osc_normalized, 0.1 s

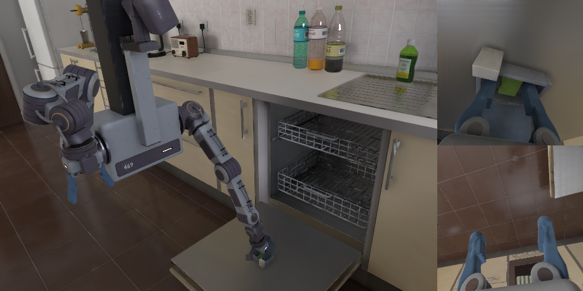R 349 -301 928, 0 0 -100, 0 100 0, 72. L 315 321 263, 0 24 -97, -100 -1 0, 33. Base. Camera 1025 -491 1316, -68 59 -43, 68 73 -7

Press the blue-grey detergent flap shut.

[0.000, 0.000, 0.000, 0.000, 0.000, 0.000, -1.00, 0.006, 0.000, 0.019, 0.000, 0.000, 0.000, -0.11, 0.000, 0.000, 0.000]
